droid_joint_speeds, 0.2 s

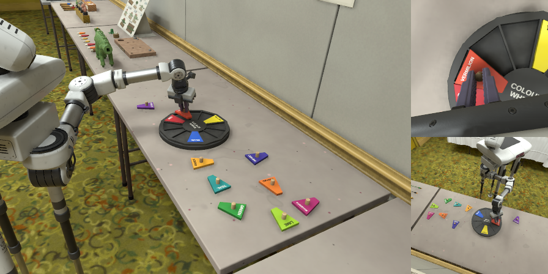R joints -102 106 82 84 93 89 -59, 554 550 65, 8 35 -93, 97 -24 -1, 12. Torso joints 463. Base. Camera 767 -713 715, -8 85 -53, 99 11 4

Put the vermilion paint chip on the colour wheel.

[0.00, -0.01, 0.02, 0.01, 0.01, -0.01, -0.03, 1.00, 0.000, 0.000, 0.000, 0.00]
